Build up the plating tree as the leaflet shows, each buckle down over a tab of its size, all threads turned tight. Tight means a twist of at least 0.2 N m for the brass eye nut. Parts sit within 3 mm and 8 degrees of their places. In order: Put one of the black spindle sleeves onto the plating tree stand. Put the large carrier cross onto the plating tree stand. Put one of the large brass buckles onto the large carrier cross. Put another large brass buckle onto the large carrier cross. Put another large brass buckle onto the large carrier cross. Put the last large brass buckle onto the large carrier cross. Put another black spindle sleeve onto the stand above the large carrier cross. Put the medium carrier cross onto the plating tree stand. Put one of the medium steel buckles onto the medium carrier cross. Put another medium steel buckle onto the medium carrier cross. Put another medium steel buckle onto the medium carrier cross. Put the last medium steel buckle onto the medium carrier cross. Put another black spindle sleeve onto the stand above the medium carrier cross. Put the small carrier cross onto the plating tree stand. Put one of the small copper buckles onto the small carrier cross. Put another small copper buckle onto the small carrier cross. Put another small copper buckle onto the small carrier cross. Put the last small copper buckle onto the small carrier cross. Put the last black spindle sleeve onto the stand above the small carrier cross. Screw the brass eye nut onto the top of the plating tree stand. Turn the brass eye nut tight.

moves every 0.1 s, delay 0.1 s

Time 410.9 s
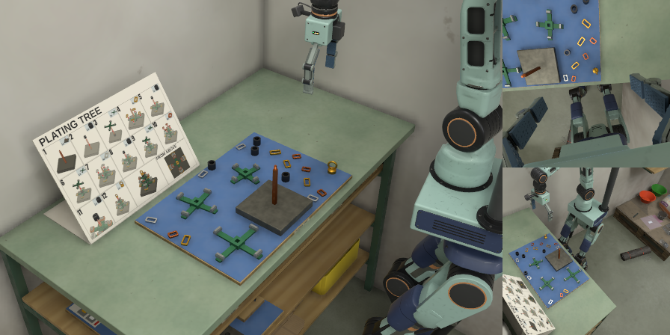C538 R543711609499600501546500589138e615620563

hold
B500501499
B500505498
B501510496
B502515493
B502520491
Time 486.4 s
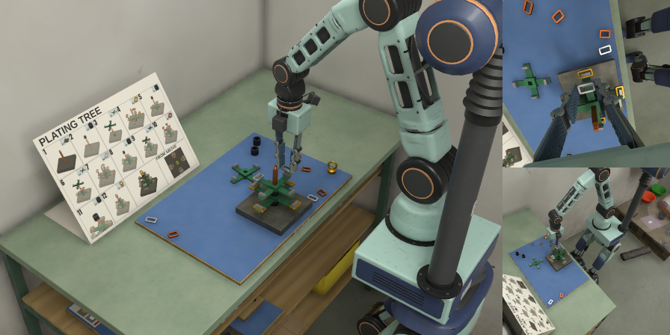C538 R522758581499600502579501438029e565626533

hold
R500504499
R500507499
R500509500
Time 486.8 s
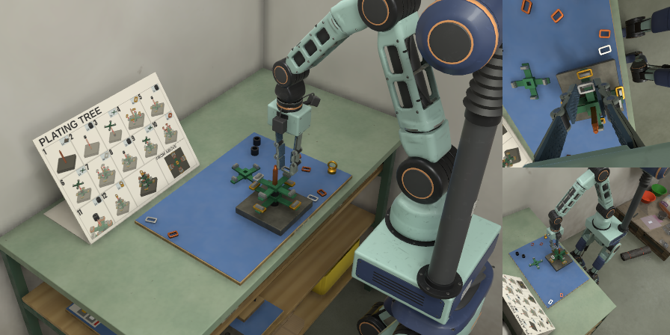C538 R522759581500600501579501438029e564627534

R500508500
R500507500500501501500
R500506500
hold
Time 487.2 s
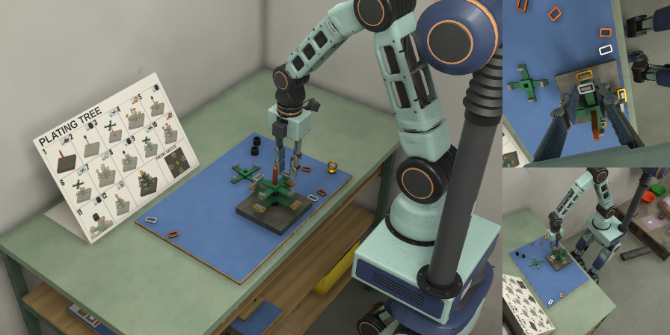C538 R522762581499600501578502438029e563628535

hold
R500500500
hold
R500501500500500500513
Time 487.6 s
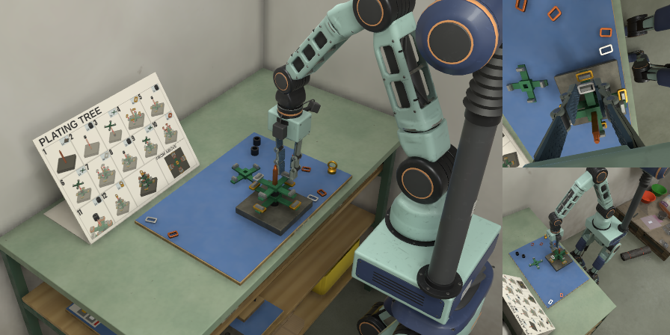C538 R522763581499600501578502438029e562628536

hold
R500500500
hold
R500498500
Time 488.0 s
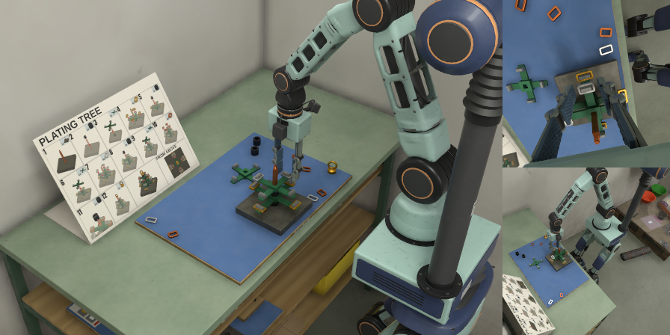C538 R522763581499600501578502438042e562628536

R501490500
R504481500500499500500
R517478500
R531485500500498500500
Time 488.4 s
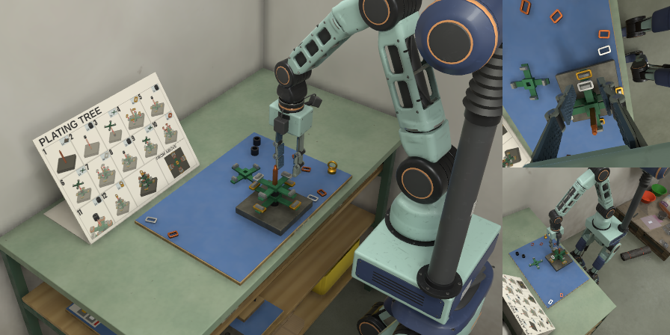C538 R523757581499600501579502439042e565626533

R537504500499498500500
R533523500499498499500
R523537501500498499500
R513542500500498499500
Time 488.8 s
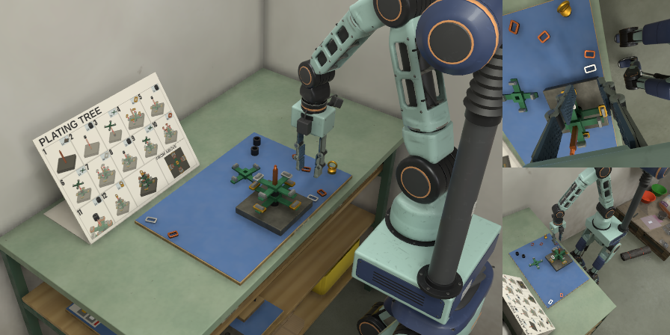C538 R538761581499600501581501441042e571624532

R505535500500498500500
R502525500
R501513499
hold
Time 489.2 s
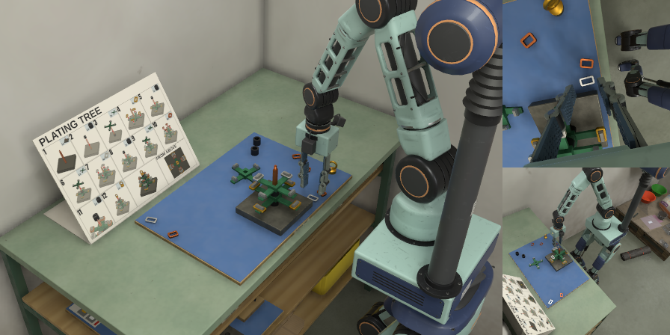C538 R540775581499600500582501443042e565629542

hold
hold
R500506501
R501513501
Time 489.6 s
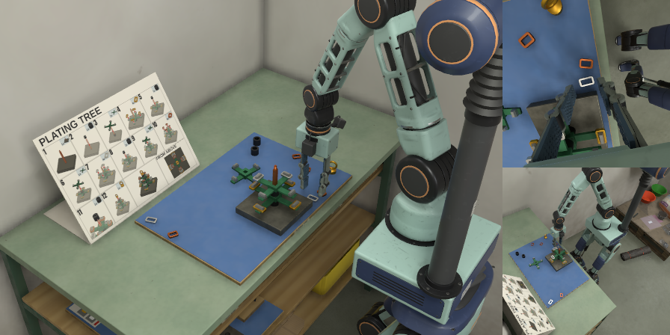C538 R540776581499600501582501443042e564630542

R501515501
R500514500e495508510
R500511500e496506508
R500507500e497504506
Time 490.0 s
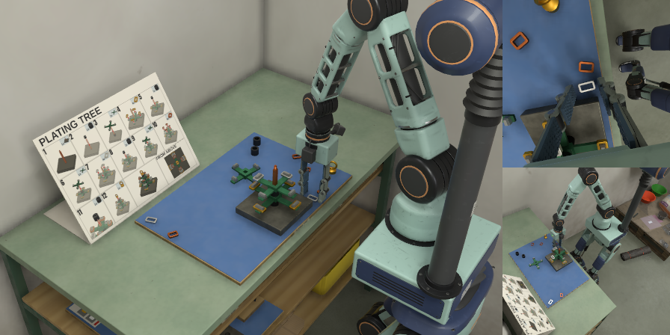C538 R540782581499600501582501443042e562633547

R500503500e499502503
Re500501501
hold
hold
R500500500500500499480
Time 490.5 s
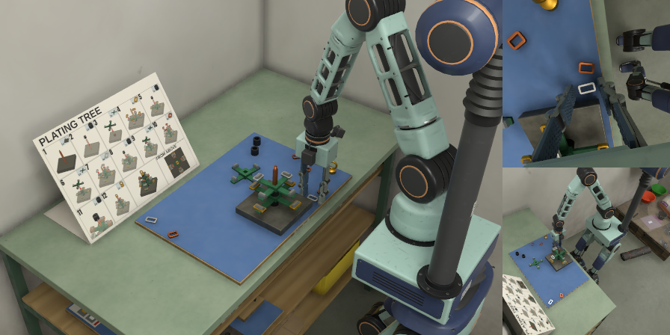C538 R540783581499600501582501443042e561634548

hold
hold
hold
hold
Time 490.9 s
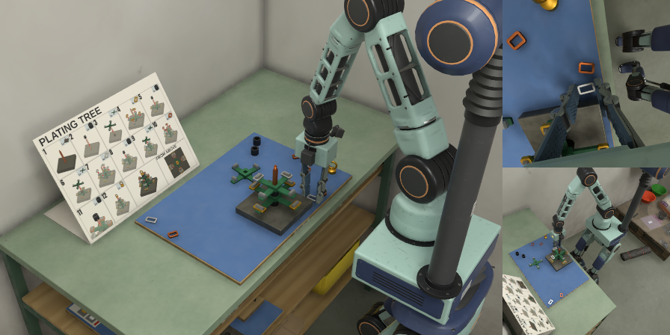C538 R540783581500600501582501443029e560634548

hold
R500498500500500500504
R500489499
R500478499
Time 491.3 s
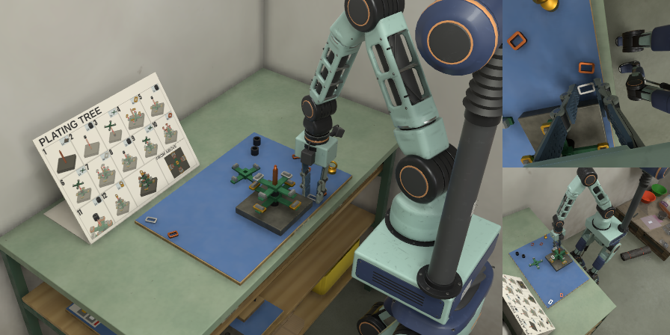C538 R540782581500600501582501443029e560634548

R499465495500501500500
R496457491
R492456483500501500500
R489460475
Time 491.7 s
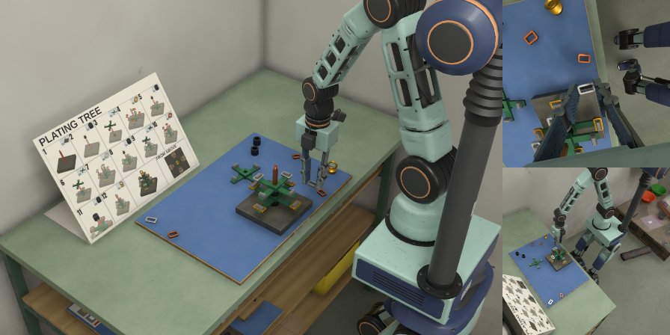C538 R539767578499600501581502442029e567627536

R486468465499501500500
R483477460499501500500
R477484459499501499500
R471488462499502499500
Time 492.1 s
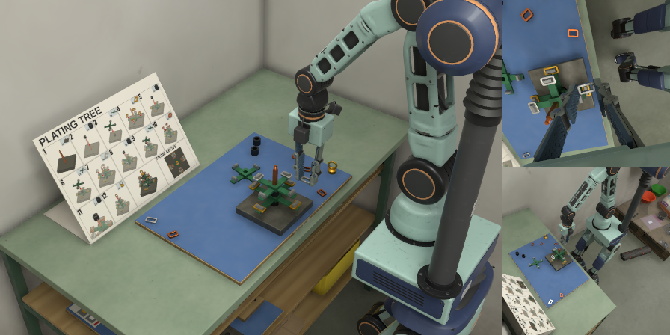C538 R532754563499600502580502440029e577621521

R462491476
R456494492499501501500
R454502507
R459511515500501501500
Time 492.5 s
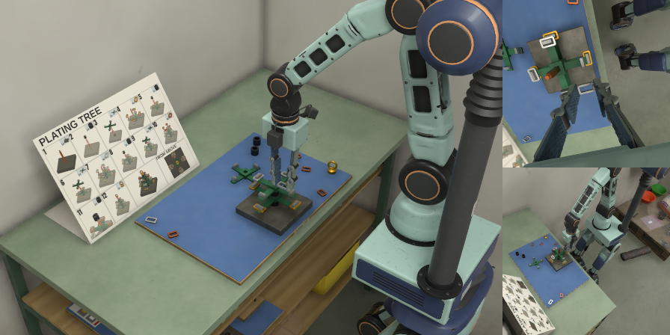C538 R515750555500600501579501439029e573621519

R472517514e473512520
R486519508
R496512503
hold
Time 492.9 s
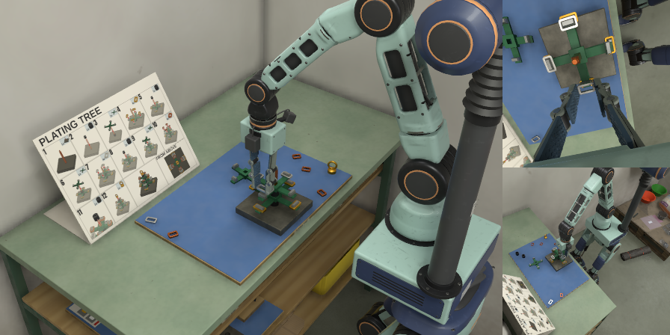C538 R505757559499600501579501438029e561626527

R500500500
hold
hold
hold
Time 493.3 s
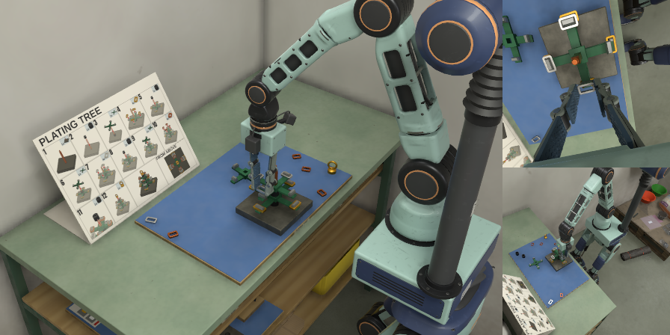C538 R505757559499600501579502438029e561626527

R501503500
R501507501
R500509501
R500509500
R500508500
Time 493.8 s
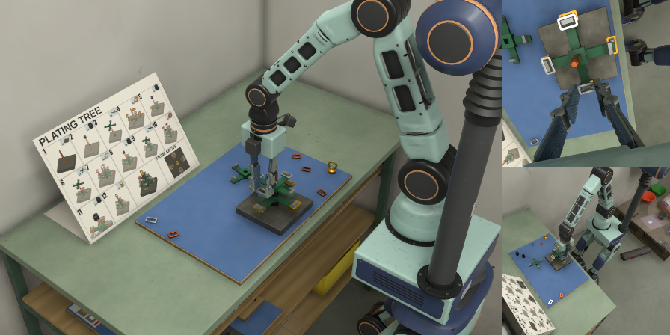C538 R505760560499600501579501438029e559627528

R500506500
R500504500
hold
hold
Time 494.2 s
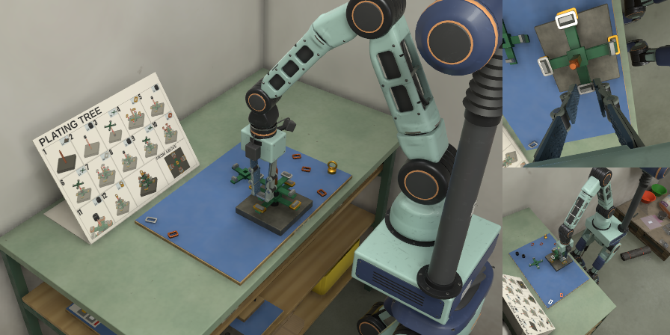C538 R505763560499600501579502438029e558628529

R500500500499500500513
hold
hold
hold
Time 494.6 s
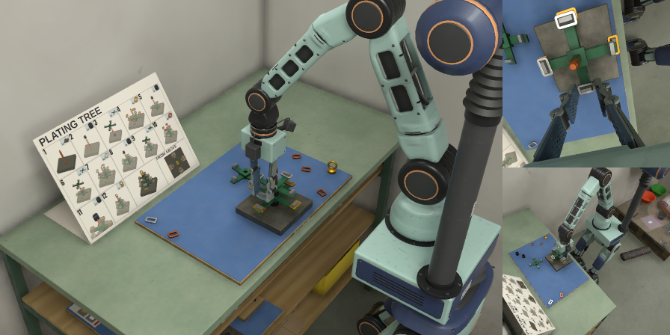C538 R505763560499600500579501438031e558628530

R500498500
R499489500
R495480500500499500500
R481476500500497500500
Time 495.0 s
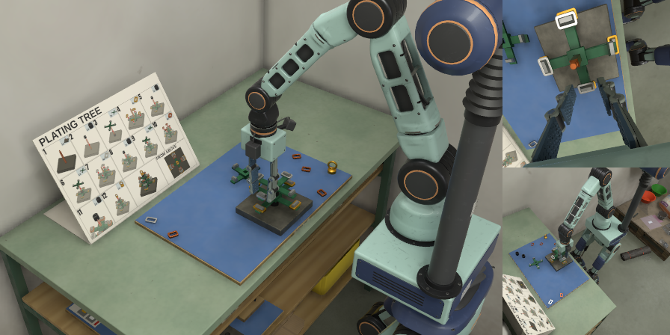C538 R505761560499600500579501438042e559628529

R467479500500495499500
R457489500500493499500
R452499499500493500500
R450506499500493500500
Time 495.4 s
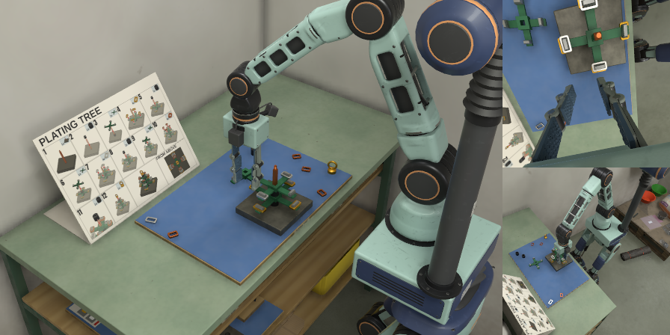C538 R492752560499600500583501444042e555629529

R450510500500493501500
R451512500500492501500
R452513500501492501500
R452515500501493501500
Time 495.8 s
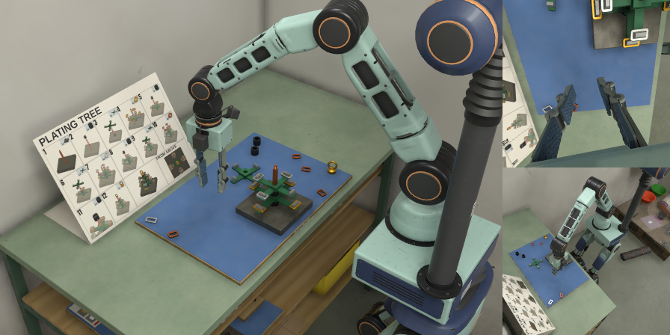C538 R471756559500600500588500453042e540639533

R452516499500493501500
R453518500500493501500
R454519500500493501500
R456521500501493501500
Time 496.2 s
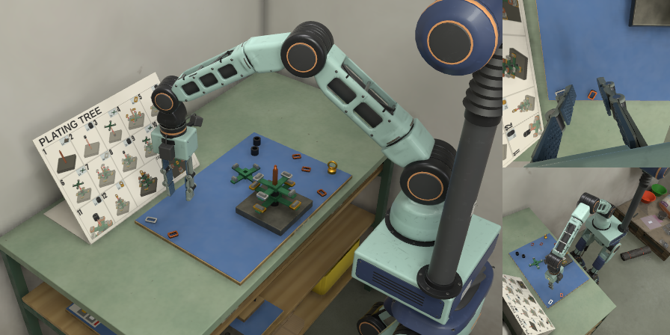C538 R450763559500600500593500463042e525654536

R460523500501494502500
R471523499500496502500
R483519500
R492510501
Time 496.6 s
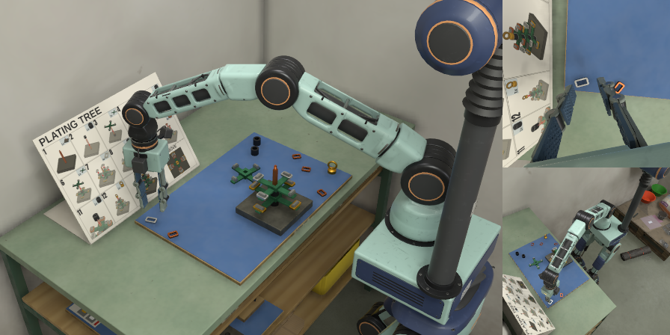C538 R434772559500600500596500471042e514673536

R498503500
R500500500
hold
R500501500
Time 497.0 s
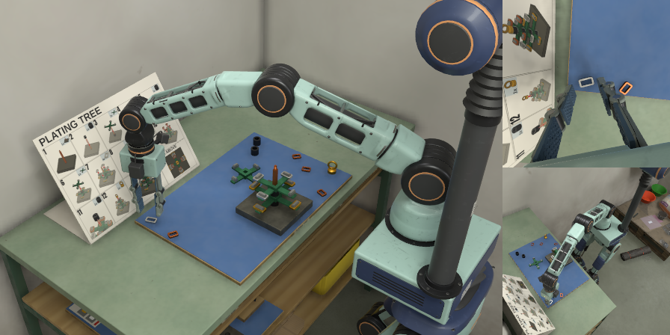C538 R432775559499600500596501472042e512676536

R500506500
R500512500
R500516500
R500515500
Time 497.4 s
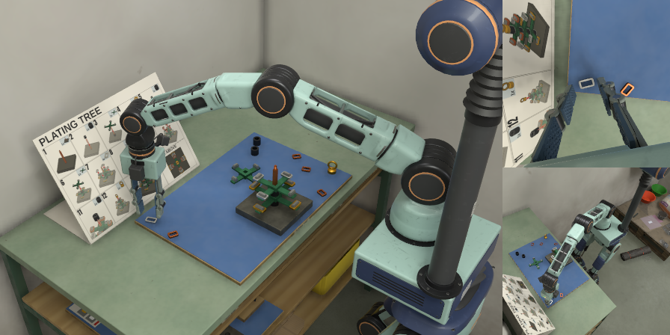C538 R432777559499600500596501472042e512677537

R499511500
R500507500
R500504500
hold
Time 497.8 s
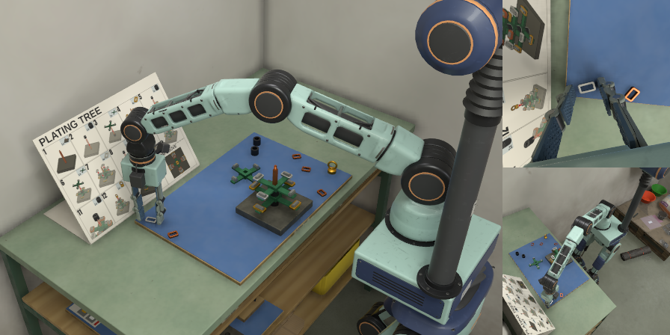C538 R432782559499600500596501472042e511680537

hold
hold
R500500500500500500480
hold
hold
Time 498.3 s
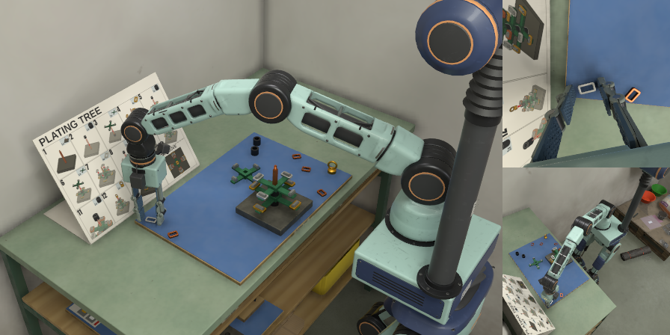C538 R432783559499600500596501472042e511680537

hold
hold
hold
R502494500
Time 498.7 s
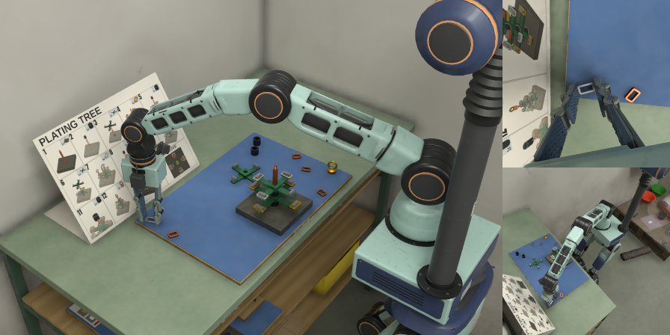C538 R432783559499600500596501472029e511680537

R506483500500499500504
R517474499500496500500
R533471497500490500500
R545472495500484499500e533447504
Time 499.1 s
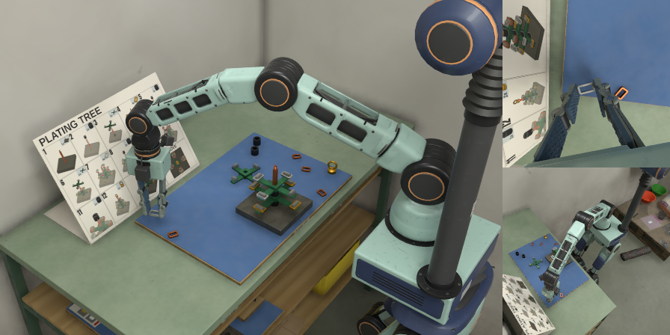C538 R437775559498600501597502476029e514673537

R551475495500481499500
R552480495500480498500
R553482495499480498500
R554484495499479498500
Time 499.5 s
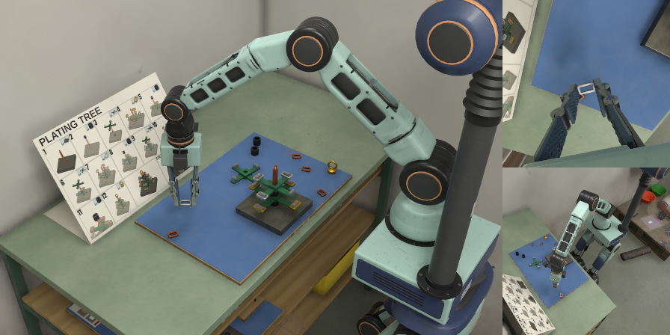C538 R459765556498600501600502504029e530650537

R554485496499479499500
R554485496500479499500
R554485496500479499500
R554486497500480498500
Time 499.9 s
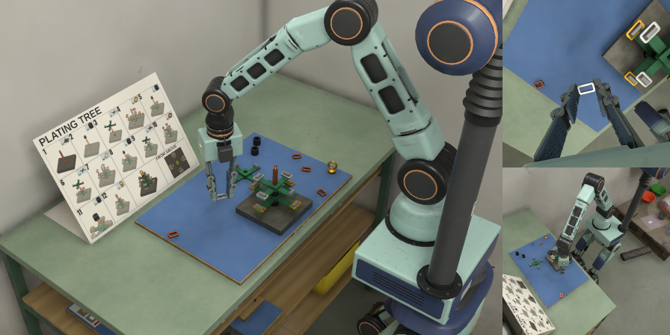C538 R479759555498600501595502531029e548635536

R555486498499480498500
R554487500499479498500
R554487502499479499500
R551491509500480499500
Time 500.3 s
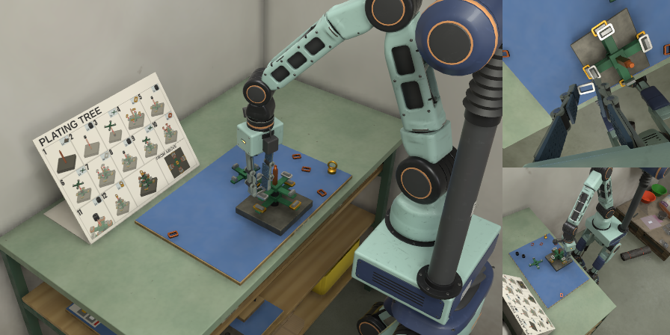C538 R506753554498600501579501562029e566625530

R546499520500482499500
R534509522499487499500
R518518515499493499500
R506518507
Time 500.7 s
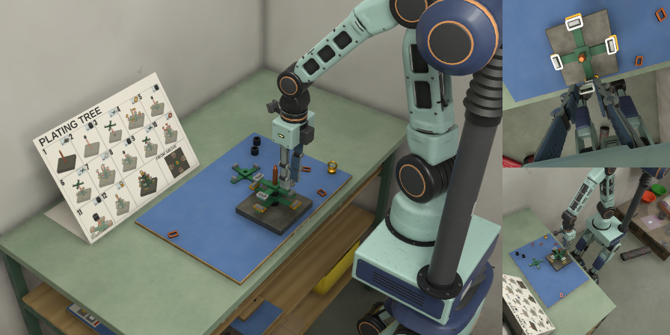C538 R523754561498600500563501578029e577622526

R501510502
hold
hold
hold
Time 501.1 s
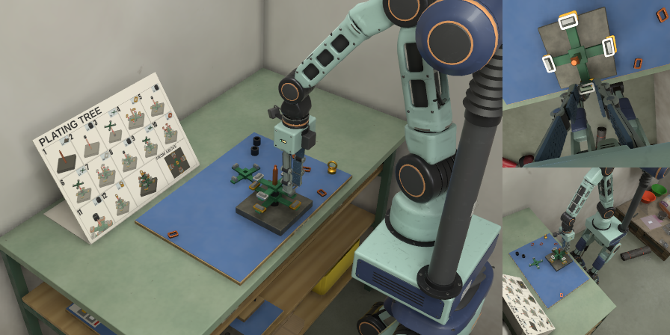C538 R524758562499600500562500579029e574623529

R500504501
R500507501
R499509500
R499509499
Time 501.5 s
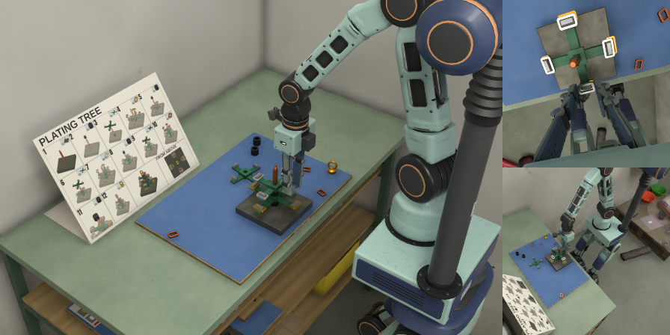C538 R524760562499600500562500579029e574623530

R500508500
R500506501
hold
hold
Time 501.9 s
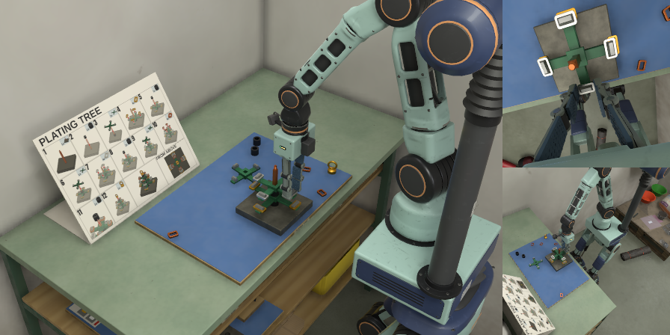C538 R524763562499600500562500579029e572624533

hold
R500500500500500500510
R500500500500500500509
hold
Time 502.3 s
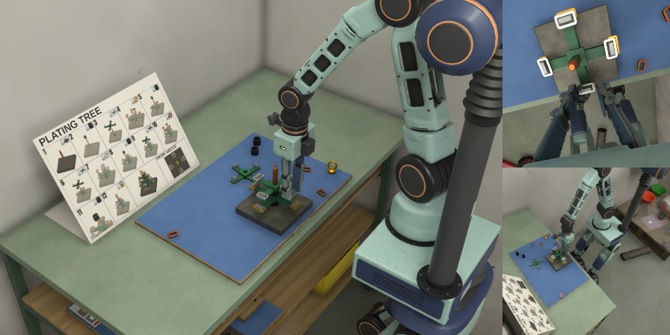C538 R524763562499600500562500579036e572625533

hold
R500494500
R501482501
R509476510500501500500
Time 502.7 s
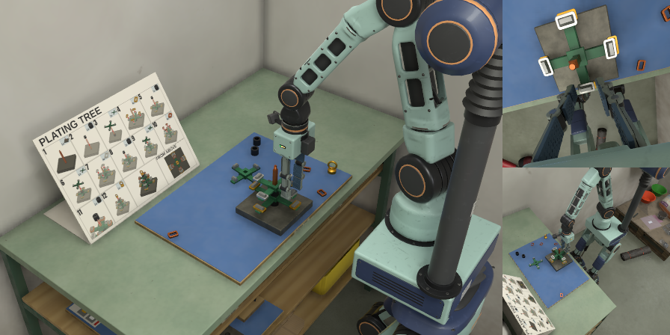C538 R524762562499600500562500579038e572624532

R520477524
R521485537500502500500
R512496546500503500500
R499506550500503499500
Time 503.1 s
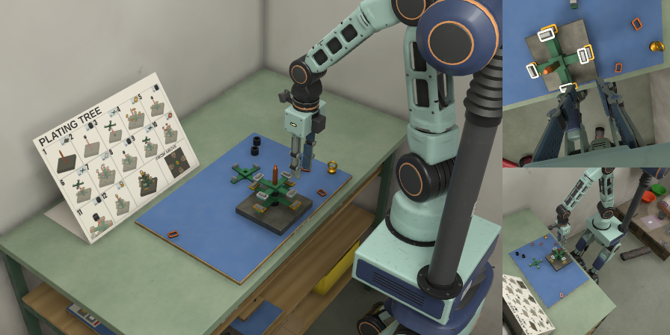C538 R531752574499600501564500577038e578622528

R487510551500502499500e486516542
R479510549501502500500e485519542
R475510547501503500500
R472510547501503500500
